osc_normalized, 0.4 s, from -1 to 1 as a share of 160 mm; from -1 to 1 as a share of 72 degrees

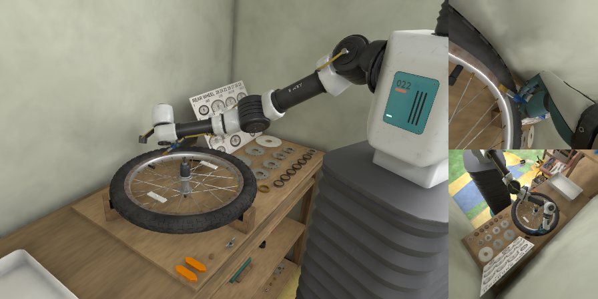R 262 -754 919, -56 -6 -82, 10 -100 0, 9, tips 16 33 125, 23 56 126, 7 57 125, -10 43 56, -22 42 51. Base. Camera 706 316 1477, -48 -75 -45, -85 52 4

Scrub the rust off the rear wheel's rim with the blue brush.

[-0.332, 0.142, 0.028, 0.002, 0.003, -0.217, 1.00, 0.000, 0.000, 0.000, 0.000, 0.000, 0.000, 0.000, 0.000, 0.000, 0.000, 0.000, 0.000, 0.000, 0.000, 0.000, 0.000, 0.000, 0.000]
